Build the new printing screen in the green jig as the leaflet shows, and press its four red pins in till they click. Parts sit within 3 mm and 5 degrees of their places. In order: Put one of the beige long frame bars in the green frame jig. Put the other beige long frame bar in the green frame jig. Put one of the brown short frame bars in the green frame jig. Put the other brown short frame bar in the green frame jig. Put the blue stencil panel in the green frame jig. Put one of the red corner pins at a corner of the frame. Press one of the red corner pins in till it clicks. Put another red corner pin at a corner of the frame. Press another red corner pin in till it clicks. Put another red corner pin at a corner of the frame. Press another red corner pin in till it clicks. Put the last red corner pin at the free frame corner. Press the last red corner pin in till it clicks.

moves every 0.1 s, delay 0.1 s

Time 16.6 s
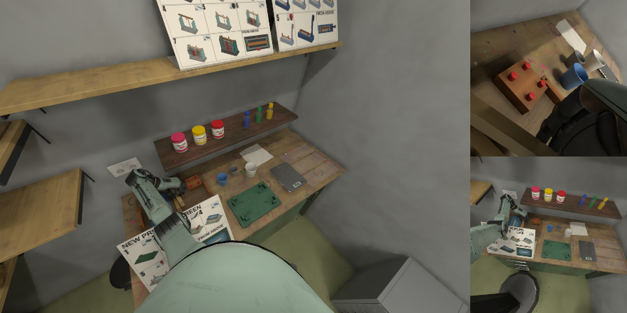C547 R418703365509598483577503563014t519539648i531572650m509573649r487550570e454638294 E498547

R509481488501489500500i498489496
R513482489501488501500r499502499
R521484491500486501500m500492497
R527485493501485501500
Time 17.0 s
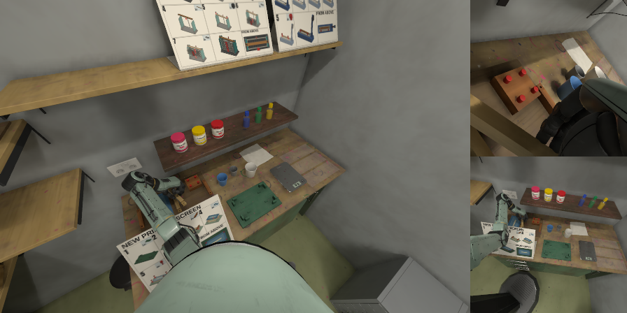C547 R422696360511598486567503574014t519539648i530572650m507573649r487551568e461648285 E498547

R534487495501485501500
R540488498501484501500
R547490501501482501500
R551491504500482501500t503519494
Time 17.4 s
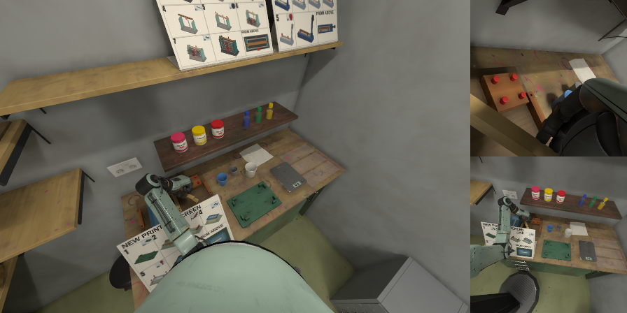C547 R438689359511599491544503590014t519539649i530572650m508573649r486552568e475657276 E498547

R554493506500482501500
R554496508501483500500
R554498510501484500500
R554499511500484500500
